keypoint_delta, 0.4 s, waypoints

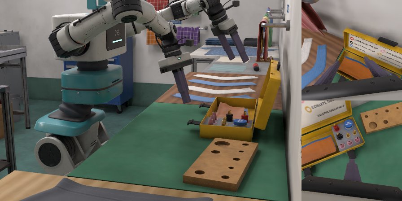R 129 354 1484, 28 95 -16, -71 10 -69, 0. L 347 224 1657, 47 88 10, 29 -5 -95, 100. Base. Camera 1265, 0 23 97, 100 1 0

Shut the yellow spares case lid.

R456536477540482538553485520 L514476432494474448599464457 B500500500
